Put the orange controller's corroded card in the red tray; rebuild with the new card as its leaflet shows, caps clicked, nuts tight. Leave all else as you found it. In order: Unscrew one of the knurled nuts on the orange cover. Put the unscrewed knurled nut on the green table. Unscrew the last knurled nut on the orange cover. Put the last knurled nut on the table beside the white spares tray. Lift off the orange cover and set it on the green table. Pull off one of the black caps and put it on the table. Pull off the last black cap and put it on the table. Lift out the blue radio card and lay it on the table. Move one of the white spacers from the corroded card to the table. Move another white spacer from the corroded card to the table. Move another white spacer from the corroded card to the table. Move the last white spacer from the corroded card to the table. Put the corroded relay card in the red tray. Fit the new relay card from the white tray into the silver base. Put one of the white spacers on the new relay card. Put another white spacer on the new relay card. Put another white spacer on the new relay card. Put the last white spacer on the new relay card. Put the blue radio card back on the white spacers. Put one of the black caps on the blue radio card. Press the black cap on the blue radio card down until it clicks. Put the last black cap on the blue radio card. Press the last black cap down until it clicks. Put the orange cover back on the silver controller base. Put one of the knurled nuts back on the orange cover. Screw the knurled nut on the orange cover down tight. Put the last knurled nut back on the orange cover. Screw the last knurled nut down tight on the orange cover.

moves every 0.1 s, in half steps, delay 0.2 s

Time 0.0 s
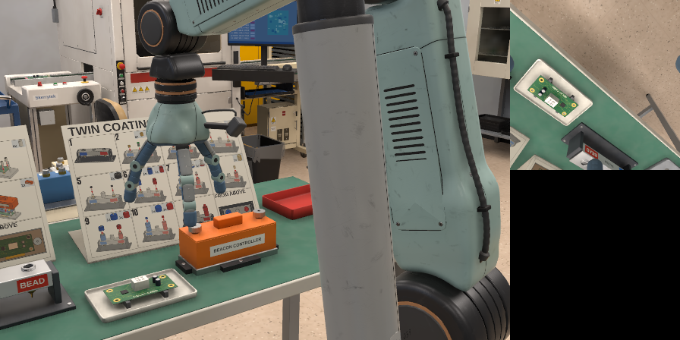C517 R476576456500600500431500428142t500418647i571541647m429541647e539492398

hold
B501498500
B503494500
B506489500
B509483500
B512478500
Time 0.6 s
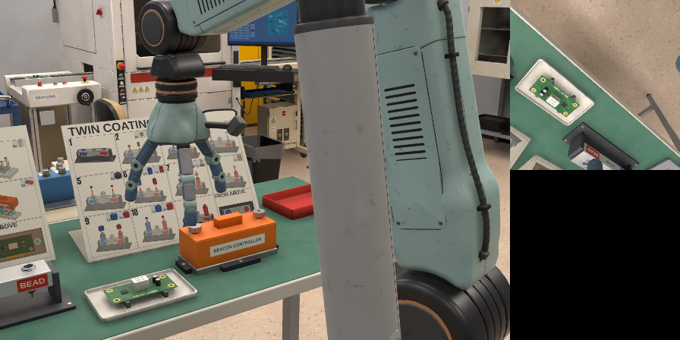C517 R477576458500600500431500428142t500418647i571541647m429541647e540492401

B514473500
B516470500
B518467500
B518466500
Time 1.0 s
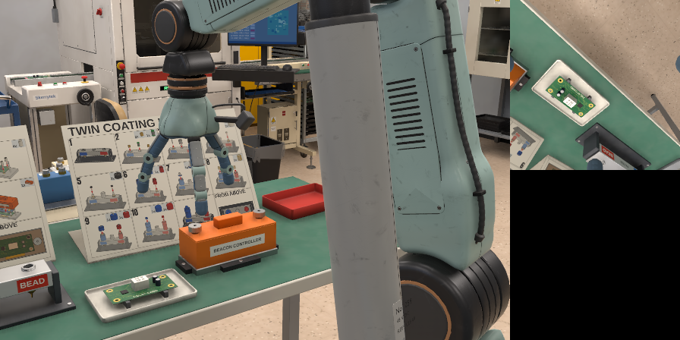C517 R480576470500600500431500428142t500418647i571541647m429541647e543492413

B519465500
B519465501
B518466501
B517467500
